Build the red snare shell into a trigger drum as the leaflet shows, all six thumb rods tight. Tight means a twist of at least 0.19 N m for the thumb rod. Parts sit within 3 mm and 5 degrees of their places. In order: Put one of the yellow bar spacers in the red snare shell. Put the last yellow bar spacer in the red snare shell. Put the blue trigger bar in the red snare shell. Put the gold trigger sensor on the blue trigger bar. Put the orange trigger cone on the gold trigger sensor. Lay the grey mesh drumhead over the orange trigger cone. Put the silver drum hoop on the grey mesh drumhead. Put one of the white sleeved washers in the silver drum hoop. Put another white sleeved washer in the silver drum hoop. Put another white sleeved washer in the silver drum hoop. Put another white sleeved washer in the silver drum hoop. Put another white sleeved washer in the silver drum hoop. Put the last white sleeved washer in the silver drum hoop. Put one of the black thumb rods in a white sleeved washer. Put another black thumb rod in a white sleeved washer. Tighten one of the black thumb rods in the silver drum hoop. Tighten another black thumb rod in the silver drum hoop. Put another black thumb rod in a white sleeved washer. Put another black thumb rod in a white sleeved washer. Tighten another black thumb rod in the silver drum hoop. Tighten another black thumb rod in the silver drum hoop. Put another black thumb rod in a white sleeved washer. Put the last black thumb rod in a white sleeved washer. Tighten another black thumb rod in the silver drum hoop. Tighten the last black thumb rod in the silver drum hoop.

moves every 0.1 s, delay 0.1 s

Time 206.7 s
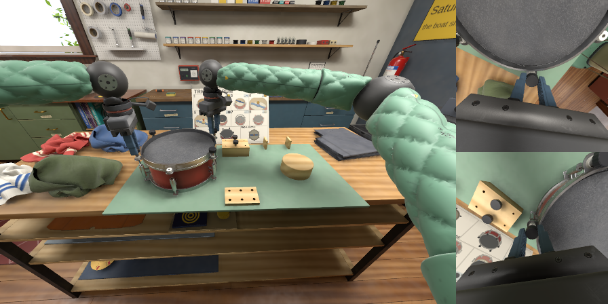C533 R486571399500600500442500419024e603526352 L422571361501600500530500404025e322514284 E501532

R500499498500546500500 L501499499500546500500
R500499498500556500500e495490499 L501499499500556500500e500508508
R500499499500558500500 L501499499500558500500
R500499499500558500500e495489498 L501499499501558500500e501507507
R500499499500557500500 L501499499500557500500
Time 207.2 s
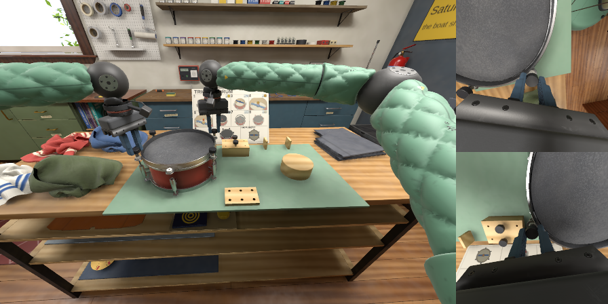C533 R486571399500600500401500487024e603521351 L422571361500600500450500414025e321517286 E501532

R501499499500558500500 L501499498500558500500e501507507
R501499499500557500500 L501499498500557500500
R501499499500557500500e493486497 L501499498500558500500e501506506
R501499499500557500500 L501499498500558500500
R501499499500556499500 L501499498500557500500e500507506
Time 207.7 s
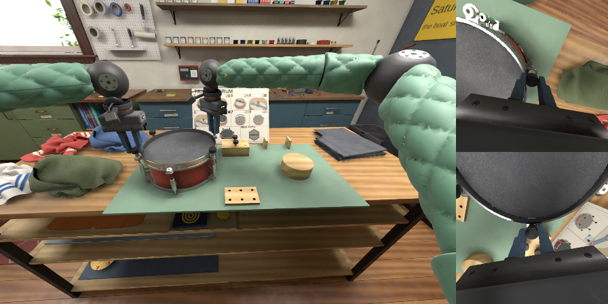C533 R486571400500600500438500578024e602512349 L422571361500600500400500500025e321520287 E501532

R502499498500556499500 L501499498500557500500
R502499498500557500500e491484496 L501499498500558500500e500506505
R502499498500557500500 L501499499500558500500
R502499498500558499500 L501499499500558500500e500507505
R501499498500556499500 L501499499500556500500
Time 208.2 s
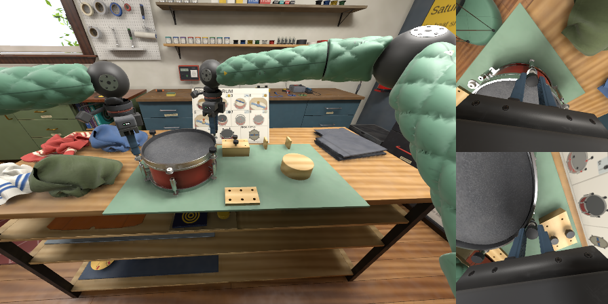C533 R486571400499600500534500594024e600503345 L423571361499600500449500586025e320524288 E501532

R501499497500557499500 L501499498500557500500e500506504
R501499497500556499500e486482495 L501499499500557500500
R501499497500557500500 L501499499500559500500
R501499497499556500500e484481494 L501499499500557500500
R501499497499556499500 L501499499500557500500
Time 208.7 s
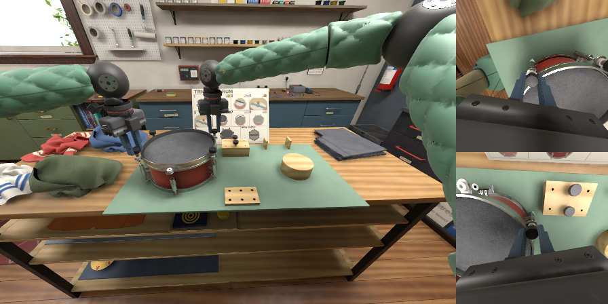C533 R486571400500600500598500520024e597492341 L423571361499600500547500588025e320527289 E501532

R501499497499556499500 L501499499500557500500e501506505
R501499497500557500500 L501499499500558500500
R501499497500558500500 L501499499500558500500e500506504
R500499497500556500500 L501499499500557500500
R500499497499557500500e473478489 L501499499500558500500e501505505
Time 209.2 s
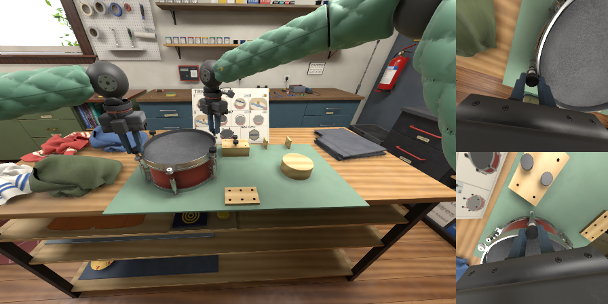C533 R486571400499600500567501426024e590480334 L423571361500600501600500504025e319530290 E501532

R500499497499556499500 L501499499500557500500
R500499497500553499510 L501499499500554500510e501503504
R500499498500532499500 L501499499500533500500
R500498498500508500500 L501499499500509500500
R501498498500478500500 L501498499500478500500
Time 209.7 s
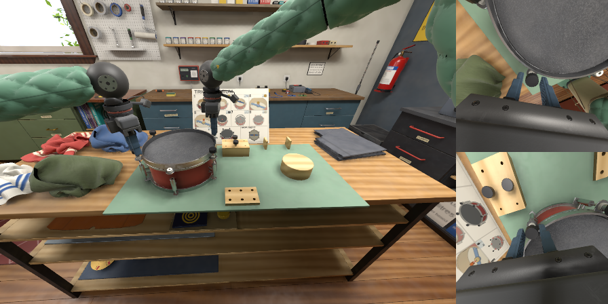C533 R486571400500600500495500400034e579467327 L423571361500600500572500431035e320532291 E501532

R502498499500455500500 L502498499500455500500
R502500499500445500500 L502498499500445500500e502496501
R501499499500444500500 L501498499500444500500
R500499498500443500500 L501497498500443500500e502495501
R500498499500443500500 L501499498500443500500
